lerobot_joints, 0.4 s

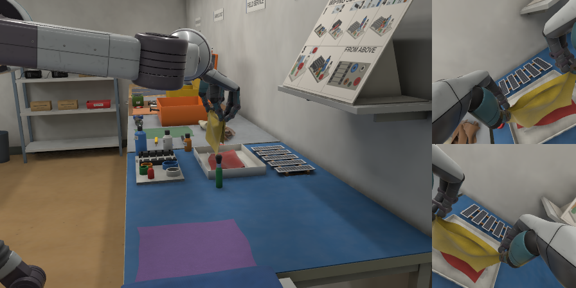R joints 105 7 -86 87 45 -85 78, 763 223 209, -1 0 -100, 100 4 -1, 0, tips 19 48 153, 30 63 155, 6 63 154. L joints 84 68 -60 104 58 -65 39, 754 419 207, -2 0 -100, -100 -3 2, 0, tips 23 -41 153, 30 -63 154, 6 -60 154. Torso joints 469. Base. Camera 512 -1118 455, 16 96 -25, 99 -17 -2
{"right_j1.pos": 105.0, "right_j2.pos": 6.6, "right_j3.pos": -85.9, "right_j4.pos": 86.9, "right_j5.pos": 45.2, "right_j6.pos": -84.7, "right_j7.pos": 78.2, "right_grip.pos": 0, "right_thumb_x.pos": 19.0, "right_thumb_y.pos": 48.2, "right_thumb_z.pos": 153.3, "right_index_x.pos": 29.9, "right_index_y.pos": 63.1, "right_index_z.pos": 154.5, "right_middle_x.pos": 6.0, "right_middle_y.pos": 63.4, "right_middle_z.pos": 154.5, "left_j1.pos": 83.9, "left_j2.pos": 68.2, "left_j3.pos": -59.8, "left_j4.pos": 104.1, "left_j5.pos": 58.4, "left_j6.pos": -64.9, "left_j7.pos": 38.7, "left_grip.pos": 0, "left_thumb_x.pos": 22.6, "left_thumb_y.pos": -41.1, "left_thumb_z.pos": 152.8, "left_index_x.pos": 29.8, "left_index_y.pos": -63.1, "left_index_z.pos": 154.3, "left_middle_x.pos": 5.7, "left_middle_y.pos": -60.4, "left_middle_z.pos": 154.3, "t1.pos": 469.1, "forward.pos": 0.0, "left.pos": 0.0, "turn_left.pos": 0.0}

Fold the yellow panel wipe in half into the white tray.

{"right_j1.pos": 104.9, "right_j2.pos": 4.7, "right_j3.pos": -86.3, "right_j4.pos": 78.9, "right_j5.pos": 45.1, "right_j6.pos": -79.7, "right_j7.pos": 74.4, "right_grip.pos": 0, "right_thumb_x.pos": 21.9, "right_thumb_y.pos": 56.5, "right_thumb_z.pos": 151.0, "right_index_x.pos": 29.8, "right_index_y.pos": 57.1, "right_index_z.pos": 152.7, "right_middle_x.pos": 6.2, "right_middle_y.pos": 60.8, "right_middle_z.pos": 153.3, "left_j1.pos": 85.1, "left_j2.pos": 63.3, "left_j3.pos": -60.3, "left_j4.pos": 96.7, "left_j5.pos": 57.6, "left_j6.pos": -63.9, "left_j7.pos": 35.5, "left_grip.pos": 0, "left_thumb_x.pos": 22.6, "left_thumb_y.pos": -47.8, "left_thumb_z.pos": 150.9, "left_index_x.pos": 29.4, "left_index_y.pos": -59.7, "left_index_z.pos": 152.1, "left_middle_x.pos": 6.0, "left_middle_y.pos": -57.3, "left_middle_z.pos": 152.8, "t1.pos": 468.5, "forward.pos": 0.0, "left.pos": -0.1, "turn_left.pos": 0.0}
